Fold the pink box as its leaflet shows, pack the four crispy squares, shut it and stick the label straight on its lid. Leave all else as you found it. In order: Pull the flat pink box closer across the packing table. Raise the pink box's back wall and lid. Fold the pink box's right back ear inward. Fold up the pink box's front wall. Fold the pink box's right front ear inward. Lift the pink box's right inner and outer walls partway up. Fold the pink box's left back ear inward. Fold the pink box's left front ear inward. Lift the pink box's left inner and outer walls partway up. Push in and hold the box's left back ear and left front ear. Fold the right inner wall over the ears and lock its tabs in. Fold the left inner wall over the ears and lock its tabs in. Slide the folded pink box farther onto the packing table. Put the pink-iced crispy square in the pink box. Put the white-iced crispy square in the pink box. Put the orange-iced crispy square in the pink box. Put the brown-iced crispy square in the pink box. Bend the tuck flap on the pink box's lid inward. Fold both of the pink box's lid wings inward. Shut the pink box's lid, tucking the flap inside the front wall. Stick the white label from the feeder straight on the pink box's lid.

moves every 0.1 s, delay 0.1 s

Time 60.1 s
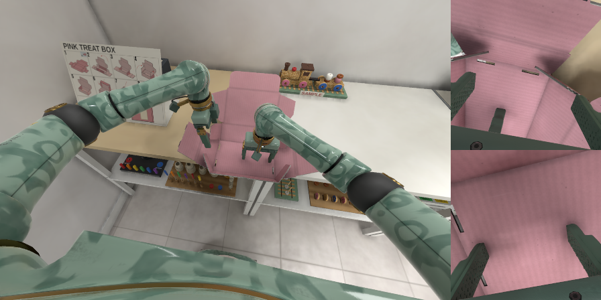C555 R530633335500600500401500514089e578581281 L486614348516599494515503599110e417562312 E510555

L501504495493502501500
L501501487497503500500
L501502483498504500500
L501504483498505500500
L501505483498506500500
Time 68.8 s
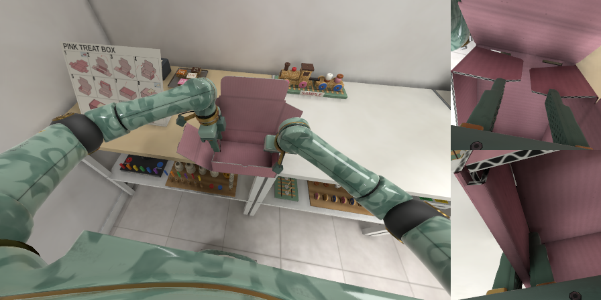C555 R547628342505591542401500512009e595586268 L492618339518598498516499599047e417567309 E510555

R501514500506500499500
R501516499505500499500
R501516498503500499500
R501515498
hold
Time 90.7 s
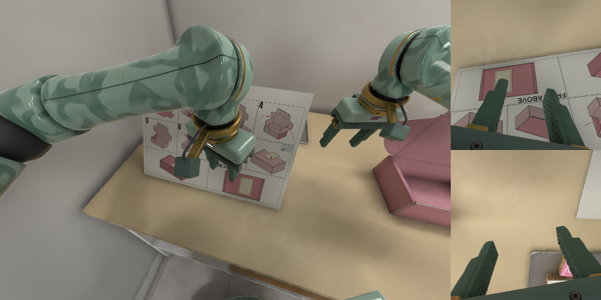C544 R557575335498599514401500484068e618546296 L487574299504600508413500549041e416535278 E480545

E359450
E378457
E407467
E443479
hold
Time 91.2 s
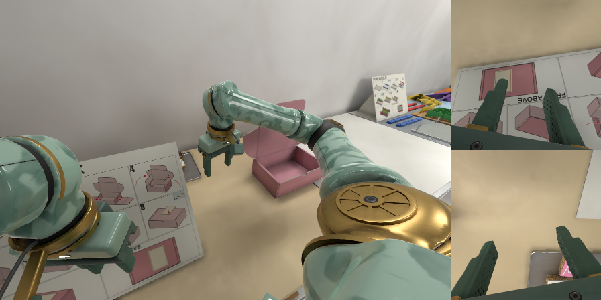C532 R486579346490599510428500430068e559551349 L450579277499600508400500491041e404539219 E445532

hold
hold
hold
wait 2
R490500512500502500500
R479501525500505500500
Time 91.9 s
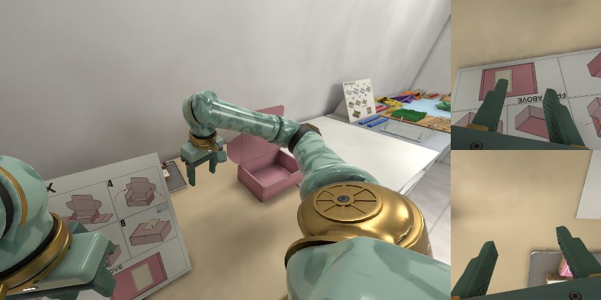C531 R482580346490599510431500428068e554551351 L448579275499600508401500487041e404539216 E443531

R470503531500506500500
R466504532501507500500
R461507529502508501500
R458510525502509501500e455516497
R456514518501509501500
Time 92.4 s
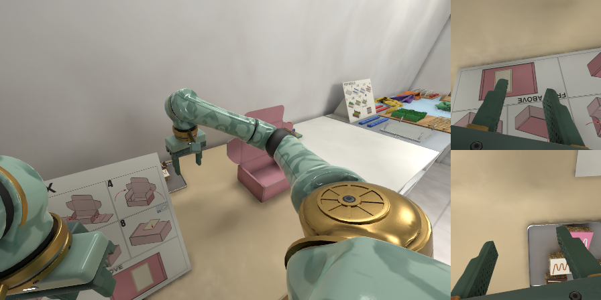C531 R466582361491599511423500436068e537556353 L448579275498600508401500487041e404539216 E443531

R455516510501509501500
R457517502502509501500
R460518495502508501500
R465518491501507501500
R472515490501506501500
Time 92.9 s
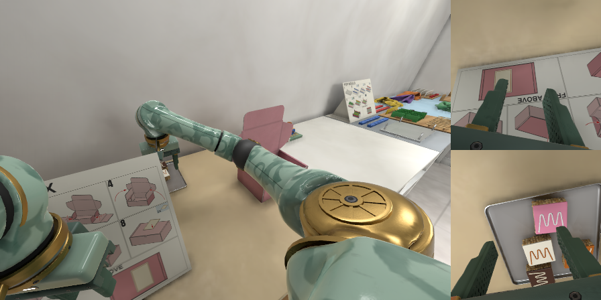C531 R441592365493599513413500450068e511563346 L448579275498600508401500487041e404539216 E443531

R484509493e485508491
hold
hold
R500499500
hold
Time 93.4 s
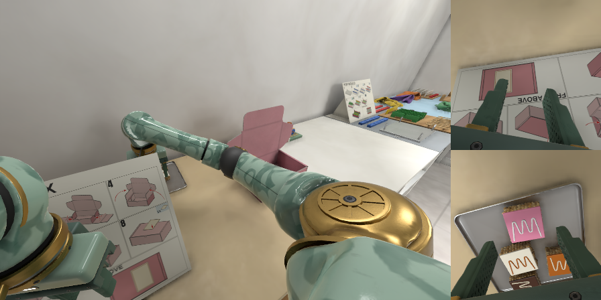C531 R435595363493599514411500454068e507565344 L448579275499600508401500487041e404540216 E443531

Re503492505
Re507483508
Re508479509
Re507479508
Re506479507
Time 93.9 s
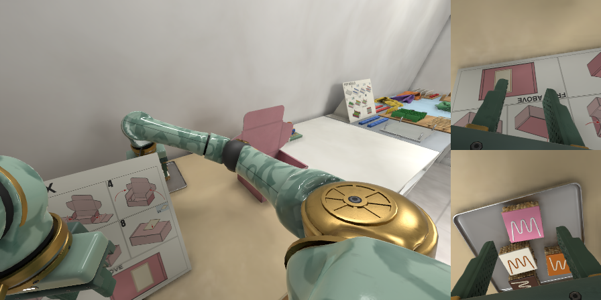C531 R435595363493599514411500454068e509559347 L448579275499600508401500487041e404539216 E443531

Re505478505
R501498500e504481504
Re503489502
hold
hold
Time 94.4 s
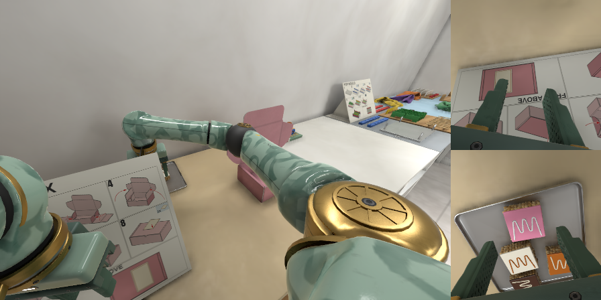C531 R435595363493599514411500454068e511550349 L448579275499600508401500487041e404539216 E443531

hold
R501515501500502500500
R501529503500504500500
R500528503
R500518502
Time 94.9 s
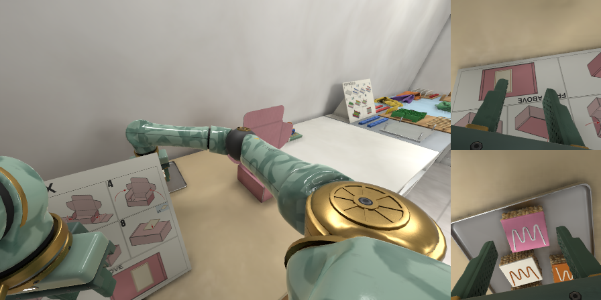C531 R435604364494599514410500457068e511554348 L448579275499600508401500487041e404540216 E443531

R500513501
R500512501
R500508501
hold
hold
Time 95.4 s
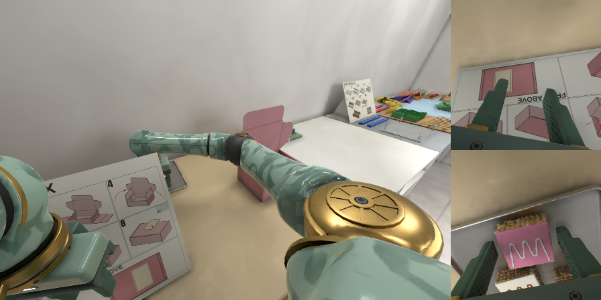C531 R435609364493599514410500457068e511557348 L448579275499600508401500487041e404540216 E443531

R500499500501500500480
R500499500
hold
hold
R501497500
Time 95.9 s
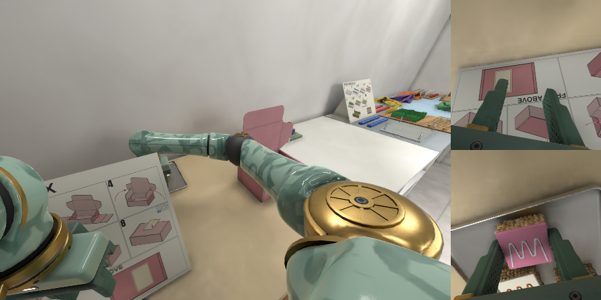C531 R435609364494599514410500457049e511557348 L448579275499600508401500487041e404540216 E443531

R501489499
R501481498
R501477498
R501477498
R501486498
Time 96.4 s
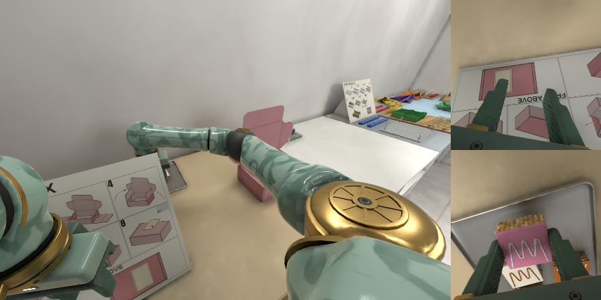C531 R435602364493599515410500457049e511554349 L448579275499600508401500487041e404540216 E443531

R500494499
R500499500
hold
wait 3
R499499499
hold
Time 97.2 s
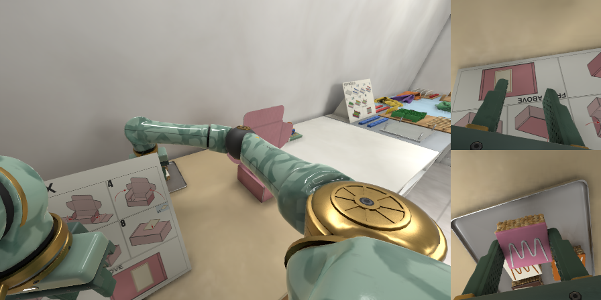C531 R435599364493599514410500457049e511552349 L448579275499600508401500487041e404540216 E443531

hold
hold
R521488502500499501500
R541476503500497501500
R554470504500497501500
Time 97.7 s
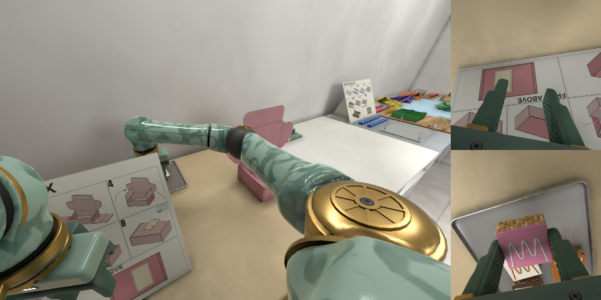C531 R438598364493599515410500456049e514551350 L448579275499600508401500487041e405540216 E443531

R559473502500497500500
R562484495499496500500
R565493487499496500500
R566497481500497499500
R566498478500497499500
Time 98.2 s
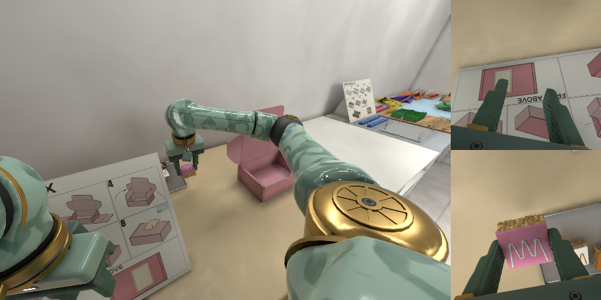C531 R469587363490598515413499450049e546545353 L448579275499600508401500487041e404540216 E443531

R565499484
R565499493
R565499506
R563499517498500499500e554488463
R561500524e544493464
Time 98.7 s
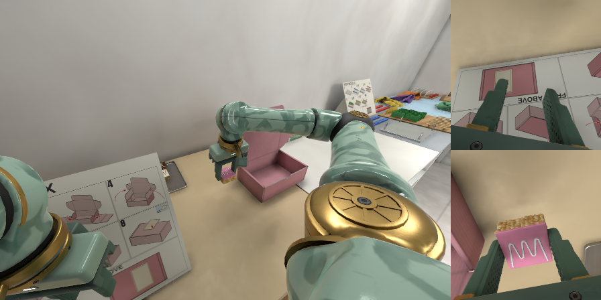C531 R503587358490598515415500448049e580539340 L448579275499600508401500487041e404540216 E443531

R558500526e534496467
R556500526499500499500e528498470
R555500524e522499473
R554500522e519501475
R553502520e516504478
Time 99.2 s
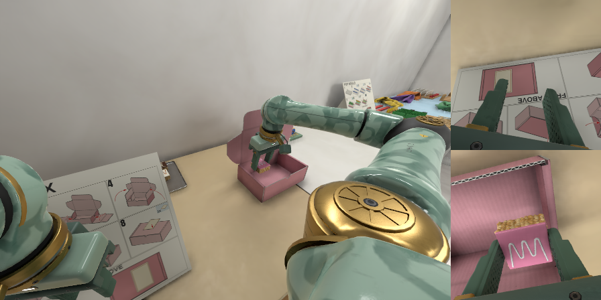C531 R537587372491599513415499447049e600536320 L448579275499600508401500487041e404539216 E443531

R550509517e513507481
R545518514e510509484
R533529510e506511490
R520535506e503513495
R509534502e501511498
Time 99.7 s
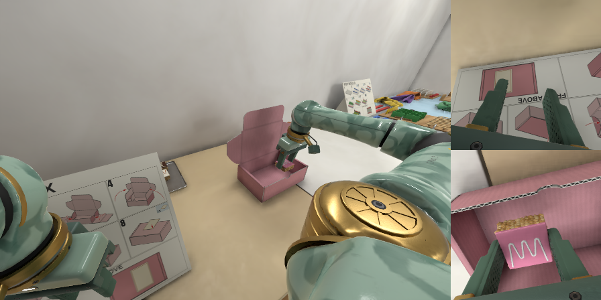C531 R558595380491599512415499447049e604541314 L448579275499600508401500487041e404539216 E443531

R503530500e500508500
R500521499e500506500
R500512499501500500516
R500505499
hold
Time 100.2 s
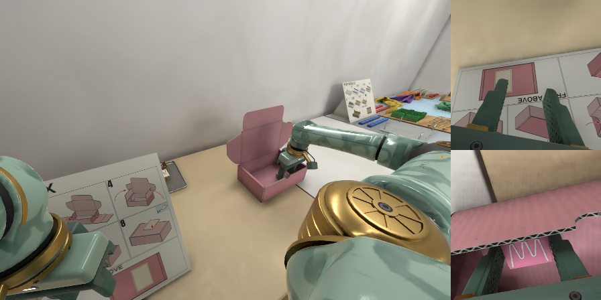C531 R560610380491599513415499448065e604545313 L448579275499600508401500487041e404540216 E443531

hold
R500496500
R500480500
R498464499e500490500
R486459496e497488505
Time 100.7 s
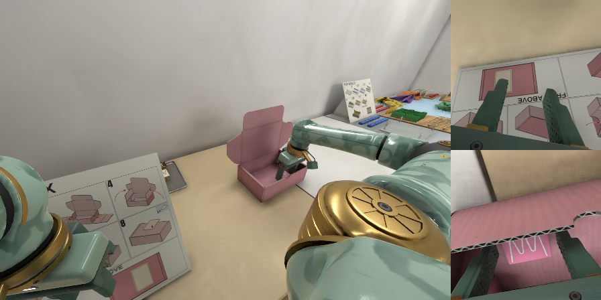C531 R560607380491599514415500448065e605544313 L448579275499600508401500487041e404540216 E443531

R473464493e494488510
R460475489e491489515
R452485485e487492520
R448492481e484495523
R445497478500500500497e483497524
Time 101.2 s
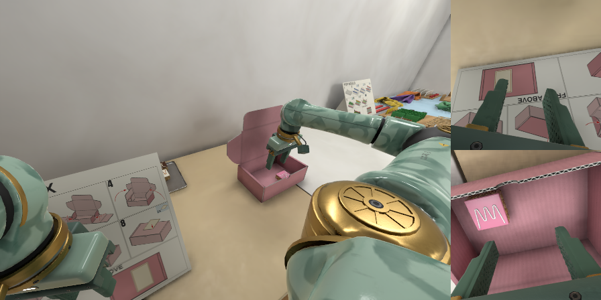C531 R544591376492599514415500448065e601538318 L448579275498600508401500487041e404539216 E443531

R443499474e479499527
R441500471500500501500e474502530
R440499469
R439500470500500501500
R437500476
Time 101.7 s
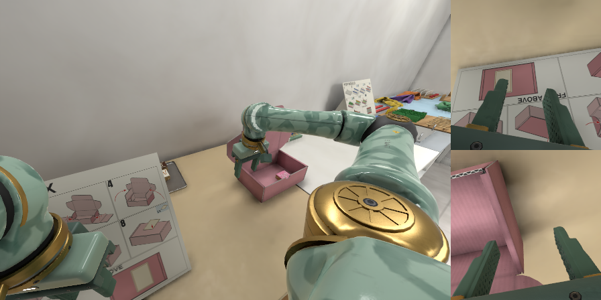C531 R511590360492599514415500448062e583539338 L448579275498600508401500487041e404540216 E443531

R436500486500499501500
R436500503
R438499520501500501500
R441499531501499501500
R444500535502499501500e444506510
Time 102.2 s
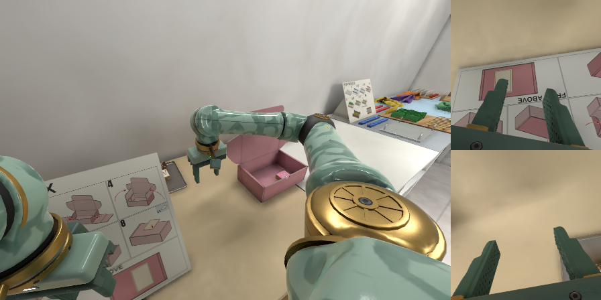C531 R477590361491599514415500447062e551546352 L448579275498600508401500487041e404540216 E443531

R445501535502499502500
R447502531
R451506524502499501500
R455509517503499501500
R457510514
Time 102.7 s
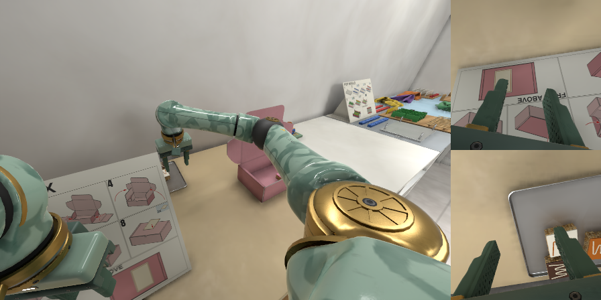C531 R451591375490598515416499446062e527548353 L448579275498600508401500487041e404539216 E443531

R459509513502499502500
R475505509
R493501504
hold
hold
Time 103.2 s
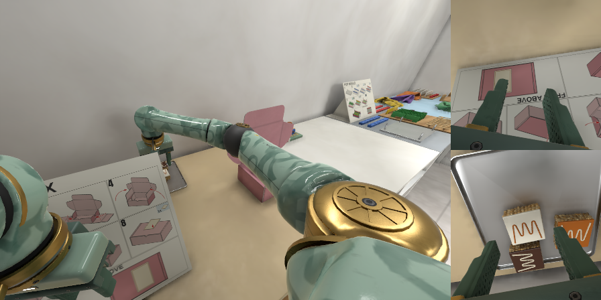C531 R434595379488598516417499445062e510550349 L448579275499600508401500487041e404539216 E443531

hold
hold
R501499501
R501499502
R500499501
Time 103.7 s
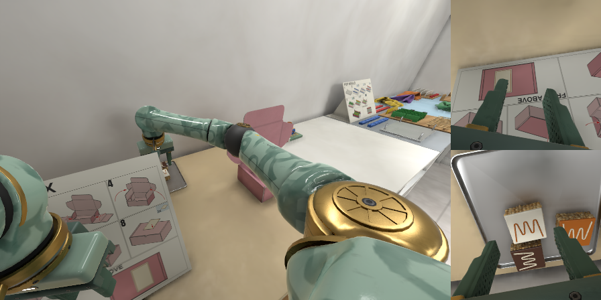C531 R435595380488598517417499445062e510550349 L448579275499600508401500487041e404539216 E443531

hold
hold
hold
R499515503
R497529505
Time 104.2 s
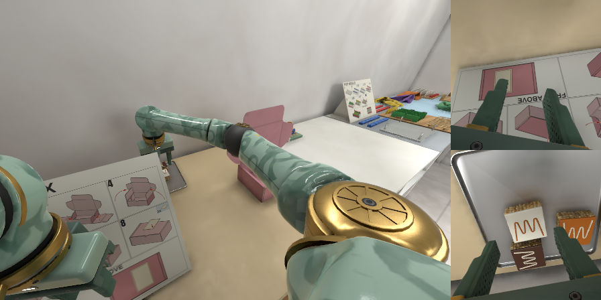C531 R434595380488598517417499445062e510550349 L448579275499600508401500487041e404539216 E443531

R497528505
R498518503
R499513502
R499512502
R499507501
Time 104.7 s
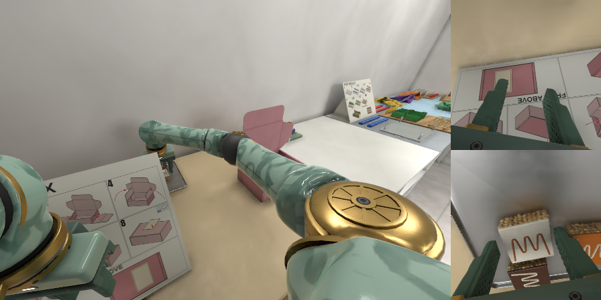C531 R433608382488598517417499445062e507555347 L448579275499600508401500487041e404539216 E443531

hold
hold
R501499499500501500485
hold
hold
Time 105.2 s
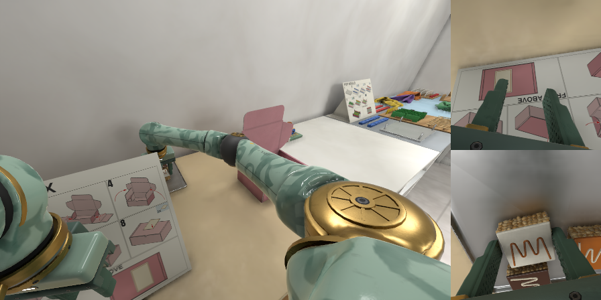C531 R433609382488598517416499445050e507556347 L448579275499600508401500487041e404539216 E443531

hold
R500498500
R500490499
R500480498
R501475498
R501477498
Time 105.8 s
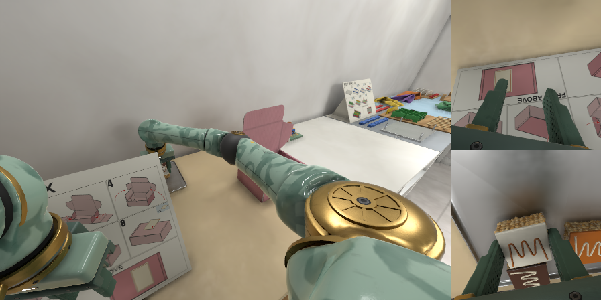C531 R433605382488598517416499445049e507554347 L448579275499600508401500487041e404539216 E443531

R501486499
R501495500
hold
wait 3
R500499499
R500499498
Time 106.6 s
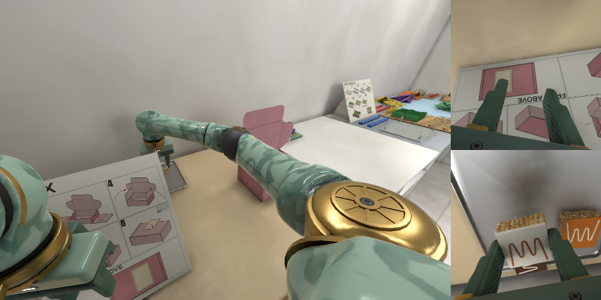C531 R433599382488598517416499445049e507552348 L448579275499600508401500487041e404539216 E443531

hold
hold
hold
R520487494
R540475489
R553470486499501499500
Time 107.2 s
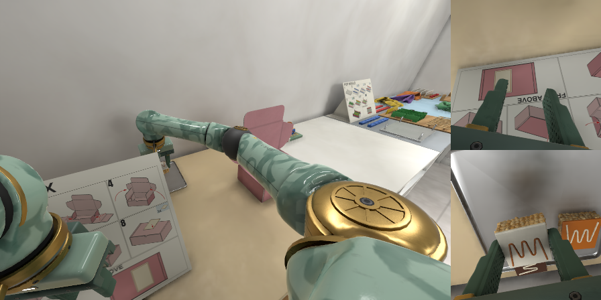C531 R439596380488598517416500445049e518550351 L448579275499600508401500487041e405539216 E443531

R556474482
R557483474498501499500
R558492467498501499500
R559497463498501499500
R558499462498501499500
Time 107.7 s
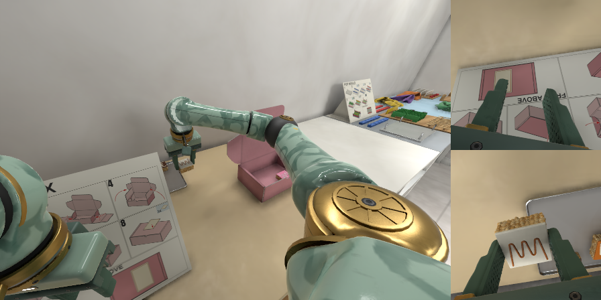C531 R468587367489598517416500447049e548545353 L448579275499600508401500487041e404539216 E443531

R560500467
R563499475498501499500
R566499492
R565499508
R562500520500500500500e553491462
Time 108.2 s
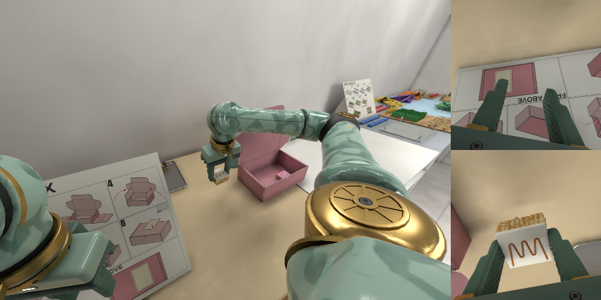C531 R497587356490598515415499448049e575540344 L448579275499600508401500487041e404539216 E443531

R560500525501500500500e545496462
R558499528501500500500e537499464
R556501526502500500500e530501466
R552512513e527504465
R547524500e524507465
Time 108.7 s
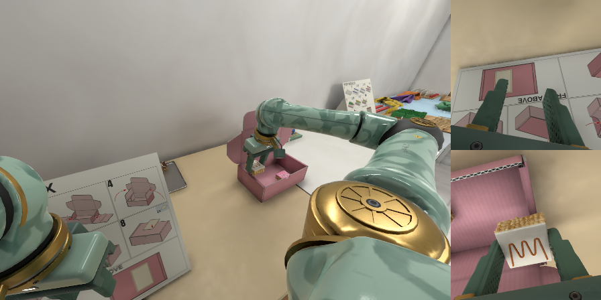C531 R528588369489598517415499447049e597538324 L448579275499600508401500487041e404540216 E443531

R529533496500500500500e514509478
R511536498e505509492
R502533499e500507500
R501526499e499505502
R501517499e499503502
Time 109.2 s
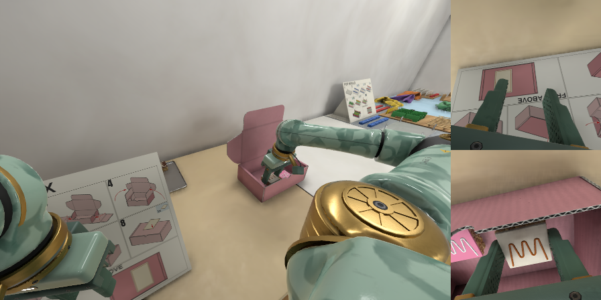C531 R542604369488598517415499447049e604542314 L448579275499600508401500487041e404539216 E443531

R500510499501500500516e499503501
R500505500
R500501500500500500500
hold
R500496499
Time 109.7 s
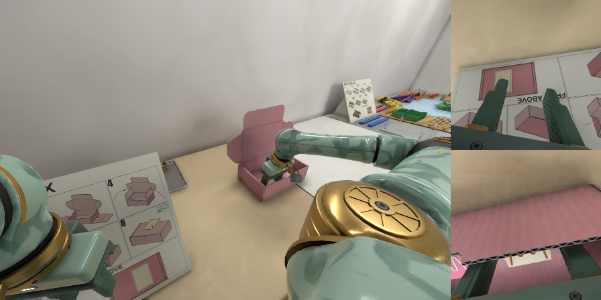C531 R542610369489598518415500447065e604543315 L448579275499600508401500487041e404539216 E443531

R499480500
R498463501
R489457505e495491509
R477460508e487493521
R461473499499500500500e480494529
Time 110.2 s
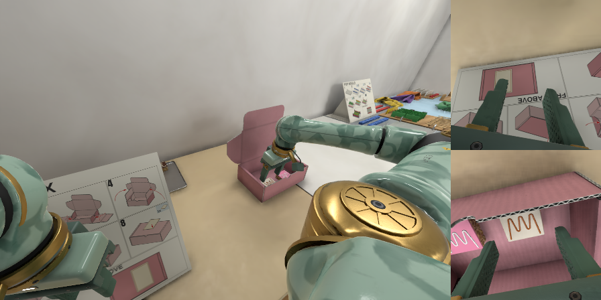C531 R540597370489598518415500447065e603540316 L448579275499600508401500487041e404539216 E443531

R449487485498500499503e474496534
R442496475
R440499470499500499500
R439500472499500499500
R438500478
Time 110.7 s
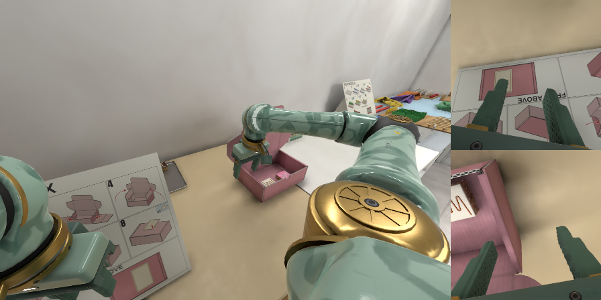C531 R510590360491598516415500447068e583539338 L448579275498600508401500487041e404540216 E443531

R437500490500500501500
R436500504501501502500
R437500517503501502500
R438499526504501503500e441507516
R439499530505501503500e444504510
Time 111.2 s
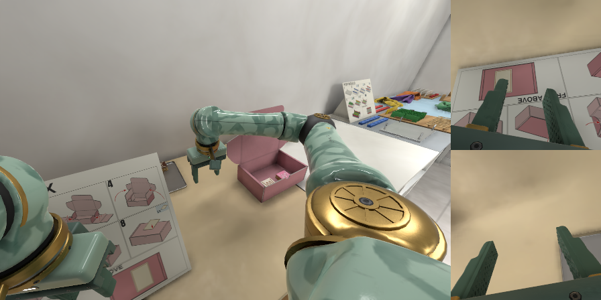C531 R479590359490598517415500448068e557544351 L448579275498600508401500487041e404540216 E443531

R440499532505501503500
R442500529505501503500
R445502524505502503500
R450504513505502503500
R455505504506501503500
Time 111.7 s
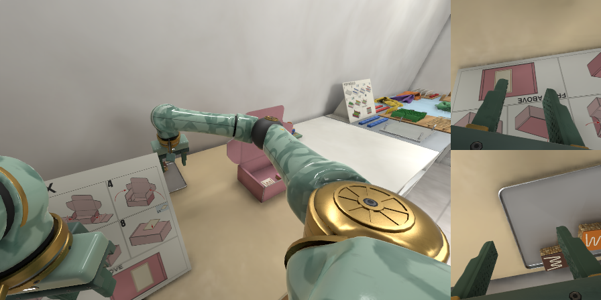C531 R448590374487596523413500450068e526547353 L448579275498600508401500487041e404540216 E443531

R458506499506501504500
R458507498506501504500
R458507499505501503500
R460506499505501503500
R476503500
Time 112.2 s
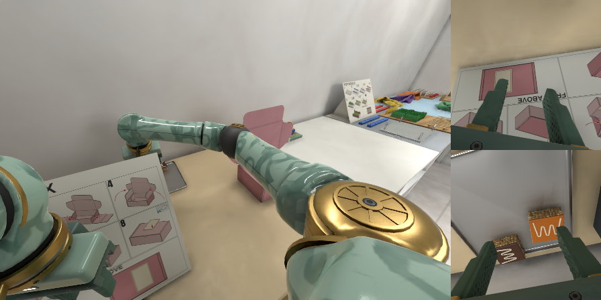C531 R423594373483593531412500452068e504550347 L448579275499600508401500487041e404540216 E443531

hold
hold
hold
hold
R500499500
